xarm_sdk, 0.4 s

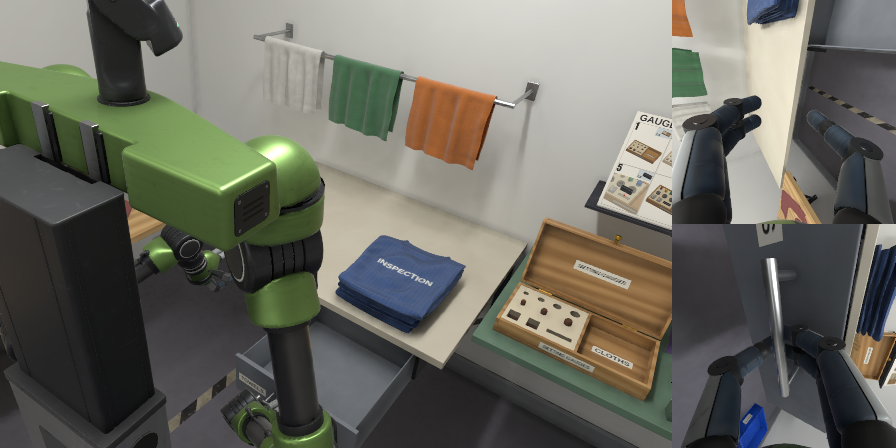R 303 -107 716, 87 -2 -49, 49 -2 87, 0, tips 0 -9 143, 12 -3 143, -12 -3 142. L 410 158 1001, 87 -3 -50, -50 2 -87, 50, tips 0 34 145, 12 -33 147, -12 -33 146. Base. Camera -410 -595 1854, 74 41 -53, 52 -85 8
right.set_servo_cartesian([302.9, -106.7, 715.9, 119.6, -0.4, 88.3])
right.set_gripper_position(0)
right.move_thumb(0.0, -9.3, 142.8)
right.move_index(11.5, -2.7, 142.9)
right.move_middle(-11.5, -2.6, 142.4)
left.set_servo_cartesian([409.6, 157.9, 1001.3, -120.0, 0.4, -92.1])
left.set_gripper_position(338)
left.move_thumb(0.0, 34.4, 145.3)
left.move_index(11.5, -32.7, 146.7)
left.move_middle(-11.5, -32.9, 146.4)
base.move(0.0, 0.0, 0.0)

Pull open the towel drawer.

right.set_servo_cartesian([285.6, -110.9, 718.5, 120.0, 0.0, 88.2])
right.move_thumb(0.0, 10.9, 131.7)
right.move_index(11.5, -12.7, 136.6)
right.move_middle(-11.5, -10.6, 136.5)
left.set_servo_cartesian([409.2, 158.0, 1001.5, -120.0, 0.4, -92.1])
left.set_gripper_position(339)
left.move_thumb(0.0, 34.4, 145.0)
left.move_index(11.5, -33.0, 146.8)
left.move_middle(-11.5, -33.2, 146.4)
base.move(0.1, -0.2, 0.0)
